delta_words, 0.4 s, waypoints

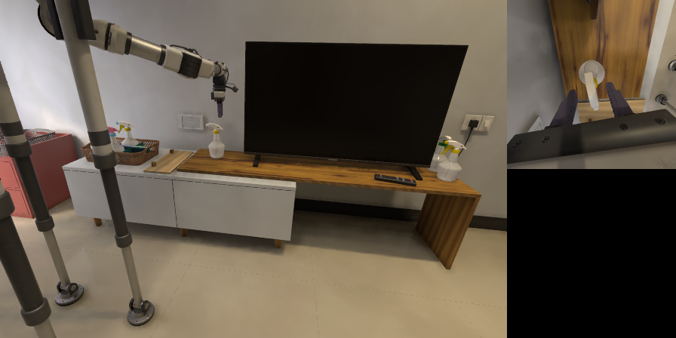R -172 235 1349, 0 100 1, 4 1 -100, 50. Base. Camera 905, 1 38 93, 100 -3 0

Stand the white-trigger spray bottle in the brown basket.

R left 20 down 39 away 5 B500500500
